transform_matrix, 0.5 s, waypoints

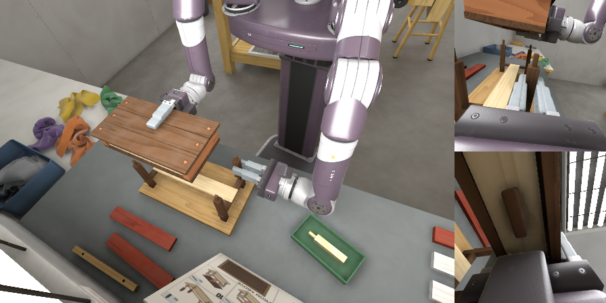R 591 -85 236, 99 17 -1, 0 0 100, 65. L 512 103 123, 16 -99 3, -99 -16 -1, 17. Base. Camera 772 356 680, -41 -45 -79, -60 79 -14
right matrix: -0.166 0.005 0.986 0.591 0.986 0.005 0.166 -0.085 -0.004 1.000 -0.005 0.236; gripper: 0.065
left matrix: -0.012 -0.987 0.160 0.512 0.027 -0.161 -0.987 0.103 1.000 -0.007 0.029 0.123; gripper: 0.017
base: 0.000 0.000 0.000

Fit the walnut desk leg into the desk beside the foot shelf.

right matrix: -0.165 0.000 0.986 0.593 0.986 0.004 0.165 -0.085 -0.004 1.000 -0.001 0.236; gripper: 0.025
left matrix: 0.002 -0.987 0.163 0.511 0.005 -0.163 -0.987 0.103 1.000 0.002 0.005 0.110; gripper: 0.000
